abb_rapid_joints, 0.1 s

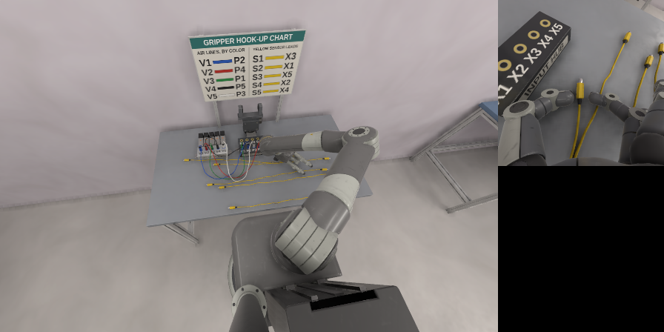R joints 52 89 55 107 85 -110 77, 576 -215 860, 17 -67 -72, -91 -38 14, 24, tips 0 -24 157, 30 125 157, 0 23 160, -30 121 160. Torso joints 913. Base. Camera 7 146 1766, 51 -8 -86, -15 -99 0
MoveAbsJ [51.9,89.4,55.5,106.9,85.1,-110.1,76.8], vmax, fine, tool0;
g_MoveTo 23.7;
Set_thumb [0.0,-24.2,157.0];
Set_index [30.3,124.6,156.6];
Set_middle [0.0,22.8,160.0];
Set_ring [-30.3,120.9,160.3];
Set_torso [912.9];
Set_base [0.0,0.0,0.0];

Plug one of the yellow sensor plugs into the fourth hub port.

MoveAbsJ [51.9,89.5,55.4,106.8,85.3,-110.0,76.5], vmax, fine, tool0;
g_MoveTo 23.3;
Set_thumb [0.0,-23.2,158.0];
Set_index [30.3,124.7,156.5];
Set_middle [0.0,20.7,160.1];
Set_ring [-30.3,124.3,157.2];
Set_base [-0.2,0.0,0.0];
